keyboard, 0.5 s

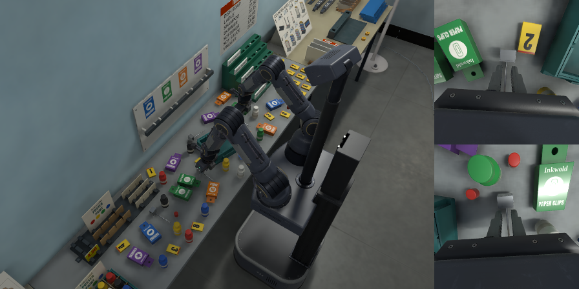R 140 1492 1431, -8 99 6, 61 0 80, 17. L -60 1491 1052, -16 98 14, 66 0 75, 17. Base. Camera 1533, 0 77 63, 100 0 0

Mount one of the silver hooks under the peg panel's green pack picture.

R> a1 f26 w2 j1 L> a4 f26 w4
